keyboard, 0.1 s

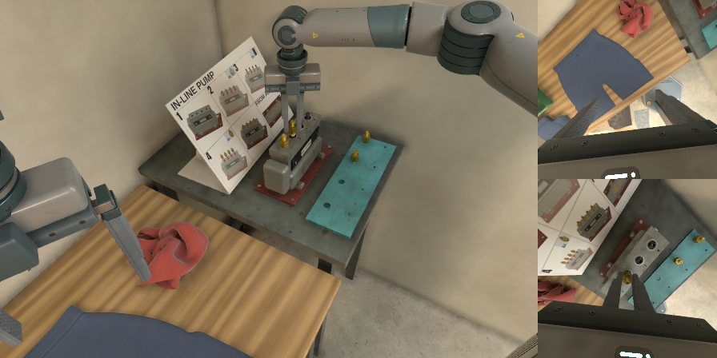R 34 571 735, 0 100 0, 100 0 -1, 21. L -227 358 171, 0 100 0, 87 0 50, 128. Base. Camera 752, -4 72 69, 100 5 0

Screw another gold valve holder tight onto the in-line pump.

R> f1 x21
